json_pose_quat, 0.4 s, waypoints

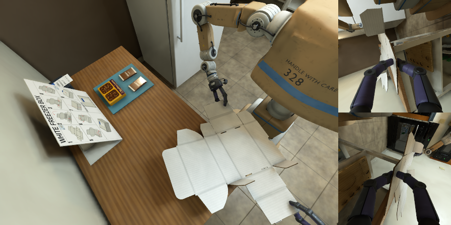R 199 -227 812, 39 86 -32, -8 38 92, 0, tips 0 -6 146, 0 10 146. L 394 249 848, -14 -93 -35, 23 32 -92, 0, tips 0 7 146, 0 -8 147. Base. Camera 667 -76 1574, -25 -38 -89, -73 67 -8
{"right": {"position": [0.199, -0.227, 0.812], "rotation": [0.189, 0.077, 0.808, 0.553], "gripper": 0.000, "thumb": [0.000, -0.006, 0.146], "index": [0.000, 0.010, 0.146]}, "left": {"position": [0.394, 0.249, 0.848], "rotation": [0.009, 0.134, 0.811, -0.570], "gripper": 0.000, "thumb": [0.000, 0.007, 0.146], "index": [0.000, -0.008, 0.147]}, "base": [0.000, 0.000, 0.000]}

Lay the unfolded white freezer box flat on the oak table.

{"right": {"position": [0.235, -0.239, 0.837], "rotation": [0.111, 0.069, 0.826, 0.549], "thumb": [0.000, 0.004, 0.141], "index": [0.000, -0.005, 0.139]}, "left": {"position": [0.386, 0.257, 0.841], "rotation": [-0.014, 0.059, 0.808, -0.586], "thumb": [0.000, -0.003, 0.141], "index": [0.000, 0.008, 0.139]}}
